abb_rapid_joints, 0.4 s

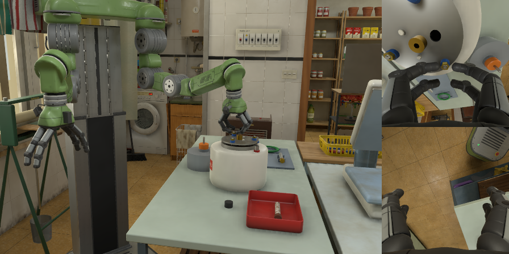R joints 23 0 74 41 63 -151 -72, 511 -379 207, 0 -1 -100, -38 92 -1, 126, tips 19 -86 139, 18 86 140, -18 86 139, -18 -86 139. L joints 9 0 70 41 108 148 126, 529 313 187, -6 18 -98, -94 -34 0, 20, tips 18 18 131, 18 -18 131, -18 -18 131, -18 18 131. Torso joints 762. Base. Camera 1479 -674 503, -76 61 -21, 62 78 1
T_ROB_R: MoveAbsJ [22.7,-0.1,73.5,40.9,62.6,-151.4,-72.3], vmax, fine, tool0;
T_ROB_R: g_MoveTo 126.1;
T_ROB_R: Set_thumb [18.6,-86.1,139.1];
T_ROB_R: Set_index [18.4,85.8,139.5];
T_ROB_R: Set_middle [-18.4,85.9,139.3];
T_ROB_R: Set_ring [-18.4,-86.3,139.2];
T_ROB_L: MoveAbsJ [8.7,0.0,70.5,40.8,107.7,148.3,126.1], vmax, fine, tool0;
T_ROB_L: g_MoveTo 20.5;
T_ROB_L: Set_thumb [18.3,18.4,130.8];
T_ROB_L: Set_index [18.4,-18.1,130.9];
T_ROB_L: Set_middle [-18.4,-17.7,130.7];
T_ROB_L: Set_ring [-18.4,18.0,130.8];
Set_torso [761.7];
Set_base [0.0,0.0,0.0];

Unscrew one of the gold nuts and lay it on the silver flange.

T_ROB_R: MoveAbsJ [22.7,0.0,73.5,40.9,62.6,-151.4,-72.3], vmax, fine, tool0;
T_ROB_R: Set_thumb [18.6,-86.2,139.5];
T_ROB_R: Set_index [18.4,86.1,139.3];
T_ROB_R: Set_middle [-18.4,86.2,138.8];
T_ROB_R: Set_ring [-18.4,-86.0,138.8];
T_ROB_L: MoveAbsJ [9.6,-7.1,74.2,45.9,122.0,133.5,86.8], vmax, fine, tool0;
T_ROB_L: Set_thumb [18.3,18.5,130.7];
T_ROB_L: Set_index [18.4,-18.5,130.9];
T_ROB_L: Set_middle [-18.4,-17.8,130.6];
T_ROB_L: Set_ring [-18.4,17.7,130.6];
Set_base [0.0,0.1,0.0];
